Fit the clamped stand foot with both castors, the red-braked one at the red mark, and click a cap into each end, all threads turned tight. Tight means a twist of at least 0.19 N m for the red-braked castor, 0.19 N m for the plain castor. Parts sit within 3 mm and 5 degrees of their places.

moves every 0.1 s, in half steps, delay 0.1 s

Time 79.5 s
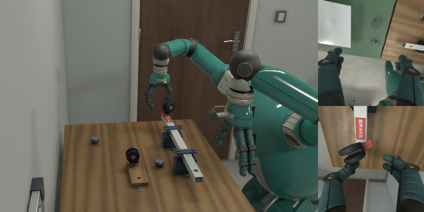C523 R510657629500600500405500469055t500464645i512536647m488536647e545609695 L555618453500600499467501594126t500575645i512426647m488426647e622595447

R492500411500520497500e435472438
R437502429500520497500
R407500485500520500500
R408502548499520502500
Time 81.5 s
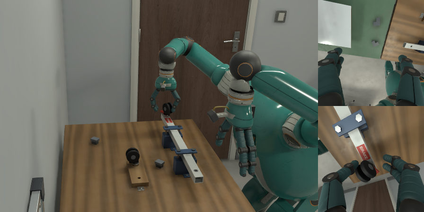C523 R514658616500600500400500507057t500462646i512536647m488536647e537605687 L555618453500600499467501594126t500575645i512426647m488426647e621595447

R531502513500432500500t500503500i500497500m500497500
R515502526500432500500t500505500i500495500m500495500
R496502529500438500500i500497500m500497500
R492500522500456500500t500512498i500491499m500491499
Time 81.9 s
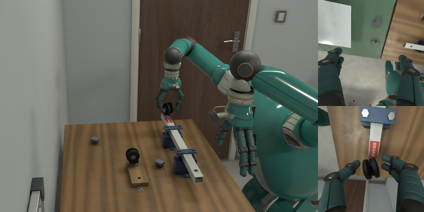C523 R519659619500600500409500459048t500467645i512532646m488532647e540606690 L555618453500600499467501594126t500575645i512426647m488426647e621595447

R494500516500472500500t500505500i500495500m500495500
Rt500504500i500496500m500496500
R499502502500496500500t500503501i500496501m500496501
Ri500496500m500496500
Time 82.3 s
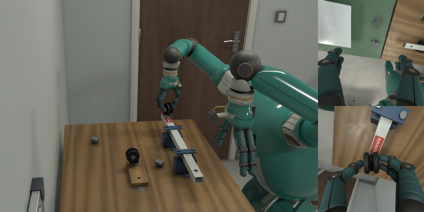C523 R518659622500600500418500443035t500474645i512526646m488526646e542608692 L555618453500600499467501594126t500575645i512426647m488426647e621595447

R500502500t500504500i500496500m500495500
Rt500499500i500499500m500498500
R500500500500508500500t500508497i500494498m500494498
R496500499500548500500t500516494i500488496m500488496
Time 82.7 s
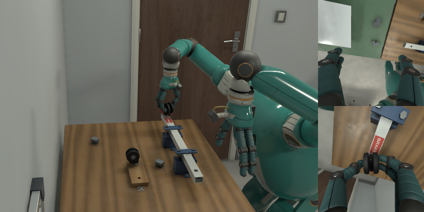C523 R518659622500600500417500445031t500475645i512524647m488524647e542608692 L555618453500600499467501594126t500575645i512426647m488426647e621595447

R493502496500582500500t500522491i500483494m500483494
R494500498500560500500t500521492i500484495
R497500500500522500500
hold
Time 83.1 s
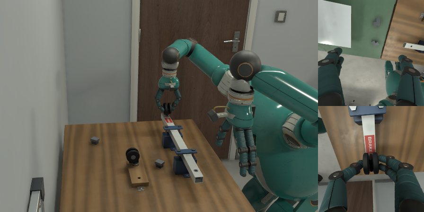C523 R517659622500600500402500481028t500477645i512522646m488523646e542608692 L555618453500600499467501594126t500575645i512426647m488426647e621595447

hold
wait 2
R494500500500538500500
R492500501500580500500
R490500502500594500500e501494498
